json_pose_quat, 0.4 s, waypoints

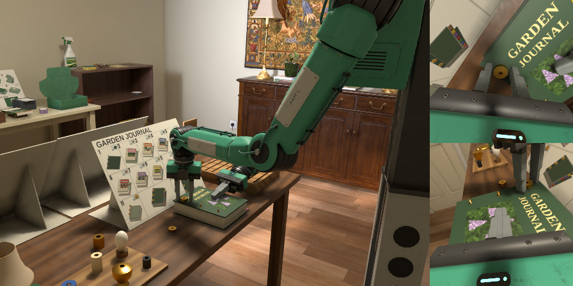R 456 -36 60, 39 87 -31, 91 -41 -1, 0. L 549 14 65, -1 -1 -100, -97 -22 2, 33. Base. Camera 131 1123 612, 26 -92 -29, -96 -28 3
{"right": {"position": [0.456, -0.036, 0.060], "rotation": [0.321, -0.681, -0.438, -0.491], "gripper": 0.000}, "left": {"position": [0.549, 0.014, 0.065], "rotation": [0.010, 0.782, -0.623, -0.001], "gripper": 0.033}, "base": [0.000, 0.000, 0.000]}

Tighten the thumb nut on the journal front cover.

{"right": {"position": [0.454, -0.040, 0.043], "rotation": [0.309, -0.695, -0.444, -0.473]}, "left": {"position": [0.550, 0.014, 0.064], "rotation": [0.010, 0.783, -0.621, -0.001], "gripper": 0.017}}
